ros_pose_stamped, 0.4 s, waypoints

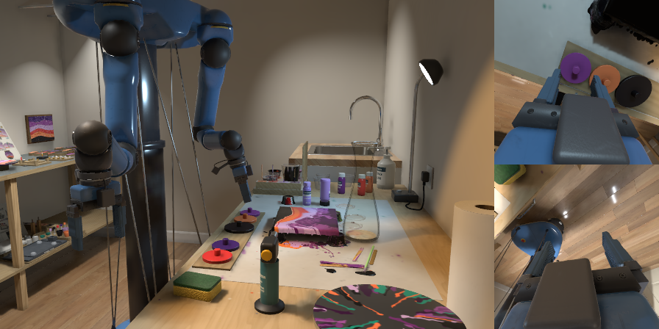R 363 -499 132, 0 0 -100, 1 -100 0, 94. L 254 185 75, 20 16 -97, 61 -79 0, 60. Base. Camera 1138 -967 426, -60 78 -15, 79 61 -1
right_pose: {position: {x: 0.3630, y: -0.4988, z: 0.1318}, orientation: {x: -1.000, y: -0.003, z: -0.001, w: 0.001}}
right_gripper: {position: 0.0940}
left_pose: {position: {x: 0.2537, y: 0.1855, z: 0.0754}, orientation: {x: -0.938, y: -0.321, z: -0.124, w: 0.044}}
left_gripper: {position: 0.0596}
base: {forward: 0.0000, left: 0.0000, turn_left: 0.000}

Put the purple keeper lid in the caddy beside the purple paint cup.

right_pose: {position: {x: 0.3632, y: -0.4985, z: 0.1318}, orientation: {x: -1.000, y: -0.003, z: -0.001, w: 0.001}}
left_pose: {position: {x: 0.2552, y: 0.1881, z: 0.0613}, orientation: {x: -0.938, y: -0.321, z: -0.124, w: 0.043}}
left_gripper: {position: 0.0376}
base: {forward: 0.0001, left: 0.0002, turn_left: 0.000}
